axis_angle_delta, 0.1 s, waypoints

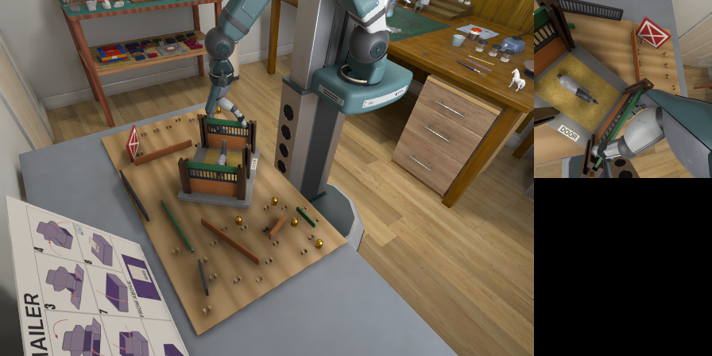R -21 -412 105, 43 42 -80, -57 -56 -60, 71, tips 32 4 124, 20 90 125, 6 90 125. Base. Camera 651 -785 653, -56 43 -70, 56 83 6

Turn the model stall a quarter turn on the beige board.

position: 0.0 -0.4 -0.1; rotation: 0.09 -0.01 1.00 3.0; gripper: 7.2; thumb: -1.7 0.0 0.1; index: 0.3 0.0 0.0; middle: 0.0 0.0 0.0
base: 0.1 0.0 0.0
